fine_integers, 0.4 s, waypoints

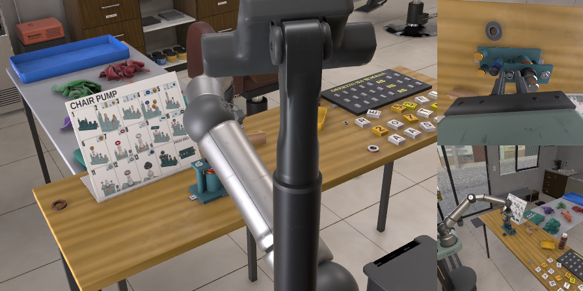R 652 -164 119, 0 0 -100, -13 99 0, 20. Base. Camera -425 437 861, 76 -41 -51, -51 -86 -6
65233,-16421,11870,2053,-31327,21,2033,0,0,0

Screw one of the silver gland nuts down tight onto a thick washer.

65233,-16421,12470,4254,-31101,18,2033,-9,-94,2
